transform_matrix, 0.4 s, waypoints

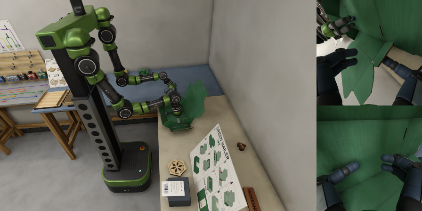R 534 -41 16, 0 50 -87, -18 85 49, 43, tips 0 -29 127, 12 32 131, -12 32 131. L 561 126 70, 41 -82 -39, 41 55 -72, 49, tips 0 34 130, 12 -32 131, -12 -32 131. Base. Camera 499 -1074 992, -7 77 -63, 100 2 -10
right matrix: -0.983 -0.184 0.001 0.534 -0.159 0.852 0.498 -0.041 -0.092 0.490 -0.867 0.016; gripper: 0.043; thumb: 0.000 -0.029 0.127; index: 0.012 0.032 0.131; middle: -0.012 0.032 0.131
left matrix: -0.812 0.413 0.413 0.561 -0.135 0.554 -0.821 0.126 -0.568 -0.722 -0.394 0.070; gripper: 0.049; thumb: 0.000 0.034 0.130; index: 0.012 -0.032 0.131; middle: -0.012 -0.032 0.131
base: 0.000 0.000 0.000

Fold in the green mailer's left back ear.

right matrix: -0.983 -0.183 -0.005 0.533 -0.160 0.846 0.509 -0.039 -0.089 0.501 -0.861 0.009; gripper: 0.059; thumb: 0.000 -0.045 0.134; index: 0.012 0.032 0.130; middle: -0.012 0.032 0.130
left matrix: -0.890 0.266 0.370 0.552 -0.148 0.599 -0.787 0.075 -0.431 -0.755 -0.494 0.076; gripper: 0.048; thumb: 0.000 0.033 0.130
